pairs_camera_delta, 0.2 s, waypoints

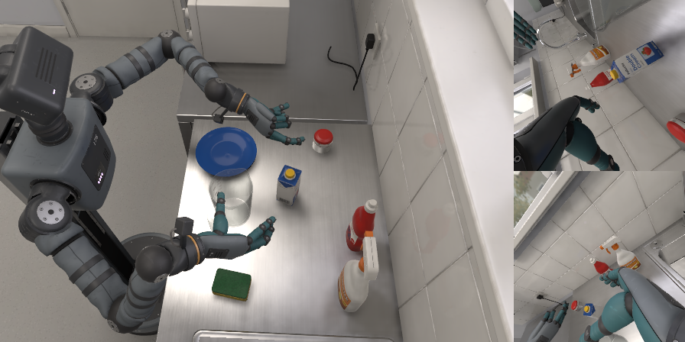R -23 81 819, 29 -61 74, 89 46 3, 96, tips 15 -12 123, 21 106 124, 4 106 125, -13 107 122, -28 104 102. L 95 -131 1073, 92 -9 39, -27 -86 43, 96, tips 15 12 123, 23 -106 124, 6 -106 125, -10 -40 66, -22 -39 60. Camera 1059, -1 -54 -84

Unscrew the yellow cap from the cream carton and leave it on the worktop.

R: position x=+7 y=+1 z=+10 rotation rx=-0.8 ry=+0.0 rz=-1.2 thumb thumb_x=+0 thumb_y=+4 thumb_z=+1 index index_x=+0 index_y=-4 index_z=+1 middle middle_x=+0 middle_y=-5 middle_z=+0 ring ring_x=+0 ring_y=-5 ring_z=+0 little little_x=+0 little_y=-3 little_z=+2 | L: position x=+0 y=+5 z=-1 rotation rx=-1.7 ry=-3.2 rz=+1.2 grip=-4 thumb thumb_x=+0 thumb_y=-6 thumb_z=+1 index index_x=+0 index_y=+10 index_z=+1 middle middle_x=+0 middle_y=+7 middle_z=+0 ring ring_x=+0 ring_y=+0 ring_z=+0 little little_x=+0 little_y=+0 little_z=+0
